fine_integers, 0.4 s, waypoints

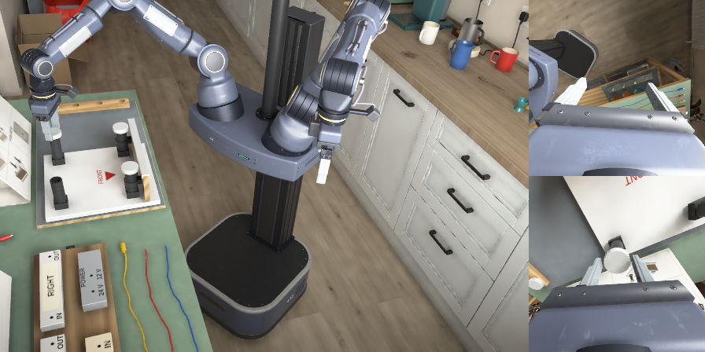R 547 -396 987, 0 0 -100, 79 61 0, 55. L 356 416 1196, 0 0 -100, 87 50 0, 110. Base. Camera 1200 806 1879, -65 -42 -63, -60 79 9
54735,-39575,98720,-13873,-28164,17,5512,35552,41606,119611,15719,27167,-37,11000,0,0,0

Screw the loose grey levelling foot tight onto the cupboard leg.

54761,-39559,98686,-13951,-28126,7,3932,35550,41643,119600,15795,27135,-5,11000,-7,-1,2
